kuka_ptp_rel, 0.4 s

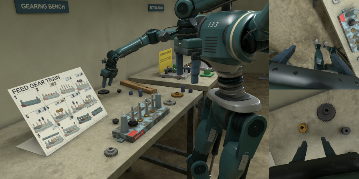R joints 83 59 -102 76 -111 64 -105, 555 -480 93, 25 -28 -93, -76 -65 -1, 44. L joints -15 129 26 129 -56 72 -132, 324 261 307, 0 0 -100, 0 -100 0, 110. Torso joints 490. Base. Camera 618 923 492, -17 -94 -30, -98 19 -6

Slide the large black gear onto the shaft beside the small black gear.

R: PTP_REL {A1 -4.15, A2 -0.55, A3 1.58, A4 -16.80, A5 3.62, A6 -10.39, A7 -16.84}
